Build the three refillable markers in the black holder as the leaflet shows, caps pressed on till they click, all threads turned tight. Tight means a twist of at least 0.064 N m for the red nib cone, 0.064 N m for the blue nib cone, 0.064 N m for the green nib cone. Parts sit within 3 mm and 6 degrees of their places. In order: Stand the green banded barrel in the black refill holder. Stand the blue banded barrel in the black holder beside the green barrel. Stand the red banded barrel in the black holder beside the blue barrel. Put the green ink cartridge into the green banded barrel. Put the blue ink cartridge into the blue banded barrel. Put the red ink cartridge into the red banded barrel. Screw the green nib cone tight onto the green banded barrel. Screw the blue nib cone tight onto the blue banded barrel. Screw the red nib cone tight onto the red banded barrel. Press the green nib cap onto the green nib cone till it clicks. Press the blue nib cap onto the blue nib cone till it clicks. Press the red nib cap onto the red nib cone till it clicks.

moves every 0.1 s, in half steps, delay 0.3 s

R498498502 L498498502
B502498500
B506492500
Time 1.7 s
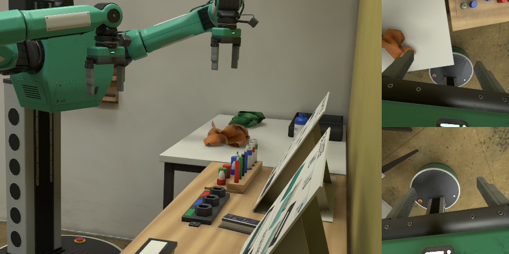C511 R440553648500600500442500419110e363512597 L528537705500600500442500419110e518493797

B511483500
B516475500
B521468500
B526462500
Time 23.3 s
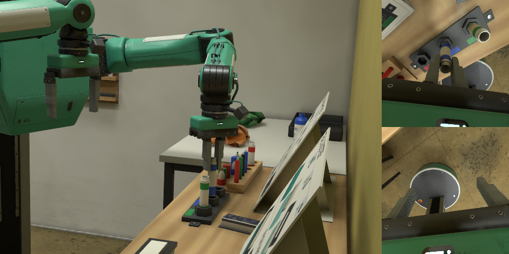C511 R437553550500600500441500419110e360512500 L516589578500600500413500451019e518517670

hold
L500498504
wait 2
L500498502
hold
L500500502500498500500
L498504502502494500500
L498508502502494500500
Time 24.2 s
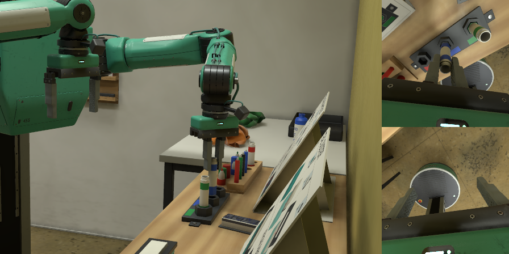C511 R437553550500600500441500419110e360512500 L516589578500600500413500451019e518517670

L500512502
L500516502
L500522502
L500522502e498506494
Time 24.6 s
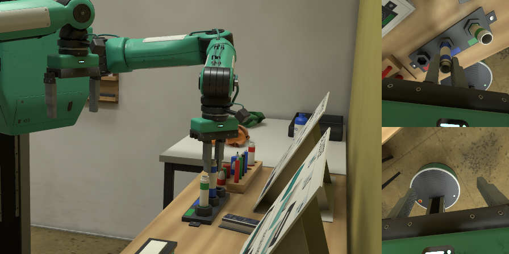C511 R437553550500600500441500419110e360512500 L516591578500600501415501448019e518518670

L500514502498500498500e498500494
L500506502e500504498
hold
hold
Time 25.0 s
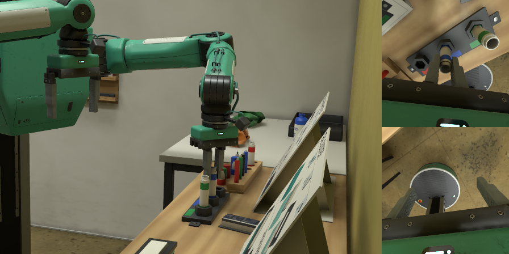C511 R437553550500600500441500419110e360512500 L516595578500600501414500448019e518519669

hold
hold
L500500502500500500512
hold
hold
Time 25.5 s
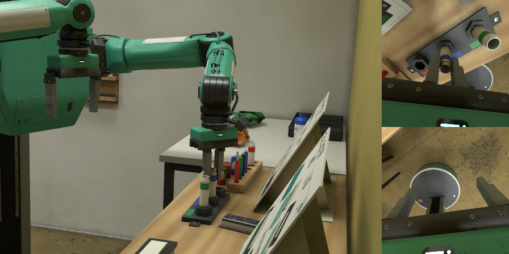C511 R437553550500600500441500419110e360512500 L516595578500600501414501448019e518520669

hold
L498490502
L498478502
L500462504500498500500
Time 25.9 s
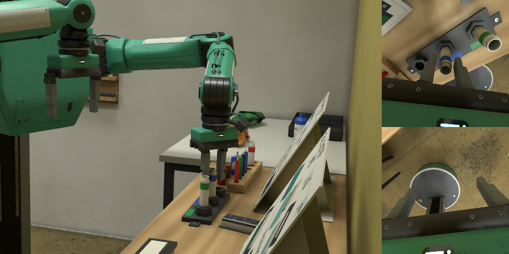C511 R437553550500600500441500419110e360512500 L516596578500600501414501448031e518520669

L502446508500496500500
L508444528500492500500
L520460558500488500500
L530480582500486500500e516488578
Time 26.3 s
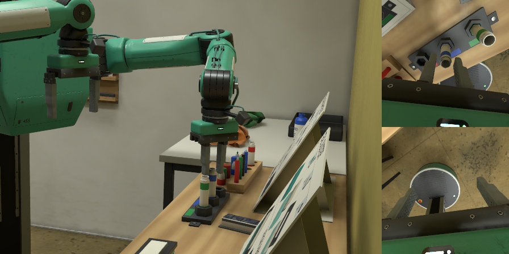C511 R437553550500600500441500419110e360512500 L516590579500600501415501447031e518518670

L536494596500486500500e514488586
L536500600500486500500
L536500598500486500500
L536502598500486500500
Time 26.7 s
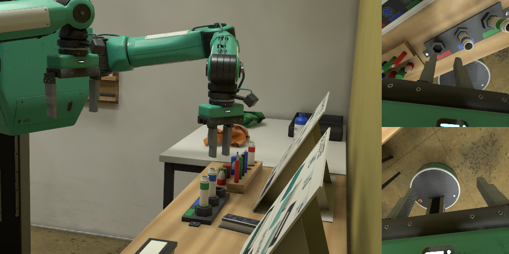C511 R437553550500600500441500419110e360512500 L521583592501600501420501440031e520513682

L538502600500486500500e498506590
L536500598502488500500e492500588
L536500598502490500500
L536500598500490500500
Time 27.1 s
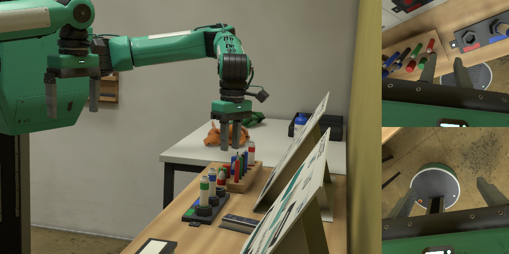C511 R437553550500600500441500419110e360512500 L530583614501600500427501432031e521514703

L538502598500490500500
L538502598500492500500e478510578
L536502598500490500500e476510572
L534500592500488500500e474512568
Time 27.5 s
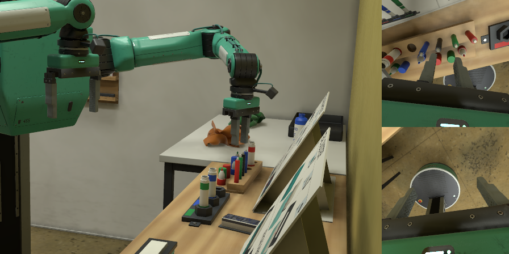C511 R437553550500600500441500419110e360512500 L538584636501600500433501426031e519515724

L532502586502486500500e476512556
L526502570502484500500
L516502546500484500500
L508500524500488500500
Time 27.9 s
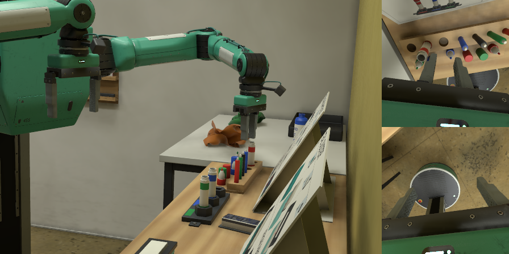C511 R437553551500600500441500419110e360512500 L546585657501600500439500420031e513518742

L502498508
L498498502
hold
hold
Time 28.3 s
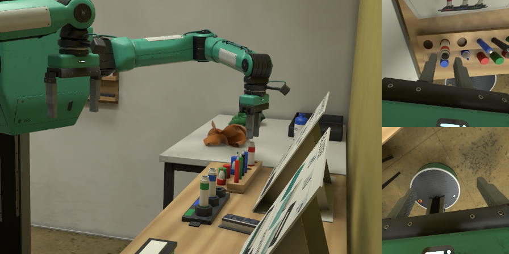C511 R437553551500600500441500419110e360512500 L549585666500600500448500415031e509520749

hold
hold
L496498498
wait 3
L498502500
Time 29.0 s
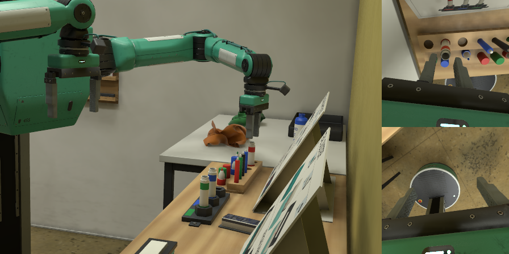C511 R437553550500600500441500419110e360512500 L549585666500600501448501415031e509520749

L498510500
L500522500
L500530500
L500534500
L498532500
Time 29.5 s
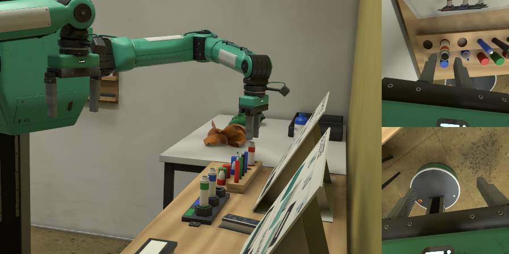C511 R437553550500600500441500419110e360512500 L549587666500600501448501415031e509520749

L498524500
L498514500
hold
hold
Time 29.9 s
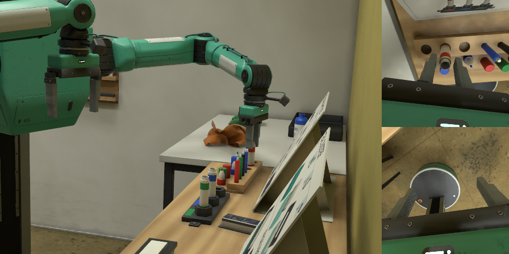C511 R438553550500600500441500419110e360512500 L549594666500600501448501415031e510523748

L498498500500500500483
hold
hold
hold
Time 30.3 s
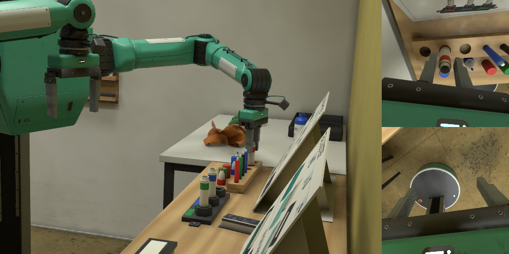C511 R437553550500600500441500419110e360512500 L549596666500600501448501415031e510523748

hold
L498496500500500500494
hold
L498486500
L496470500
L496446502e498482500
L496426498e498474498
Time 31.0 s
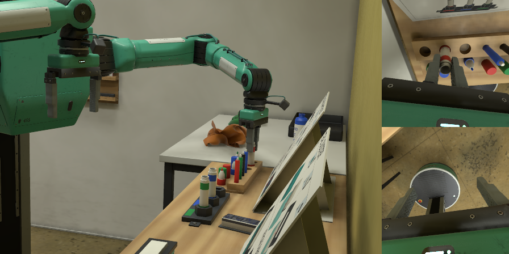C511 R437553550500600500441500419110e360512500 L549596666500600501448501415019e510523748

L488416478e504470486
L478420456
L470436434
L464456420500498500500
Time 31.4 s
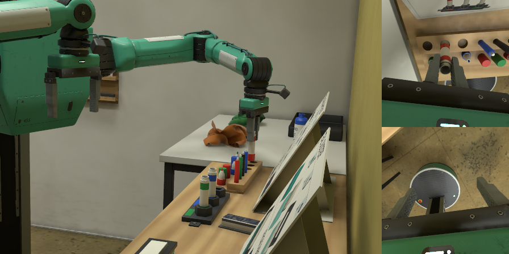C511 R437553551500600500441500419110e360512500 L549585666500600500448500415019e509520749

L460472412
L460482410e524474424
L460488408500500500500
L458492408
